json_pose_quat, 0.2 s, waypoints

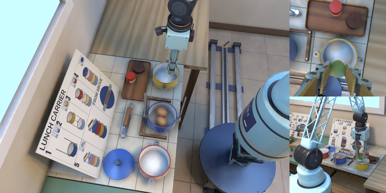R 512 -131 966, 0 0 -100, -1 -100 0, 40. Camera 542 559 1836, 7 -50 -86, -99 -15 1
{"arm": {"position": [0.512, -0.131, 0.966], "rotation": [0.001, 1.000, -0.003, 0.001], "gripper": 0.040}}

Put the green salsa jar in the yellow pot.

{"arm": {"position": [0.512, -0.131, 0.954], "gripper": 0.032}}
